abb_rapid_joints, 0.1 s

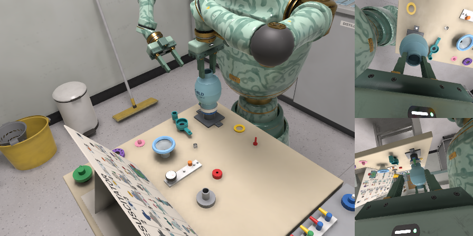R joints 78 81 -91 135 134 -42 -55, 333 -153 145, 0 84 -54, -100 0 0, 54. L joints 109 22 -88 128 134 -108 50, 332 45 201, 0 0 -100, 100 -1 0, 36. Torso joints 265. Base. Camera 881 707 712, -41 -66 -63, -80 59 -10
T_ROB_R: MoveAbsJ [78.1,81.0,-90.7,135.3,133.9,-41.8,-54.7], vmax, fine, tool0;
T_ROB_R: g_MoveTo 54.2;
T_ROB_L: MoveAbsJ [109.5,21.8,-88.3,127.6,133.8,-107.8,49.8], vmax, fine, tool0;
T_ROB_L: g_MoveTo 36.1;
Set_torso [264.7];
Set_base [0.0,0.0,0.0];

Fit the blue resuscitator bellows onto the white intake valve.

T_ROB_R: MoveAbsJ [78.3,81.0,-90.6,135.2,134.1,-42.0,-54.5], vmax, fine, tool0;
T_ROB_L: MoveAbsJ [107.8,21.8,-89.1,127.7,131.7,-107.4,49.8], vmax, fine, tool0;
T_ROB_L: g_MoveTo 26.0;
Set_torso [263.9];
